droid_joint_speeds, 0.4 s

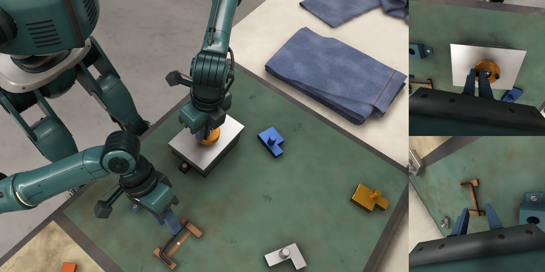R joints 55 29 -47 98 -142 95 135, 579 -164 50, 50 0 -87, -87 0 -50, 36. L joints 105 15 -104 79 106 -83 53, 507 37 93, 0 0 -100, 15 99 0, 9. Torso joints 333. Base. Camera 739 -323 746, -29 46 -84, 78 62 7

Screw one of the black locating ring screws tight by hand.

[0.00, 0.00, 0.00, 0.00, 0.00, 0.00, 0.00, 0.67, -0.08, 0.02, 0.12, 0.00, -0.11, -0.08, -2.22, 1.00, 0.000, 0.000, 0.000, 0.000]
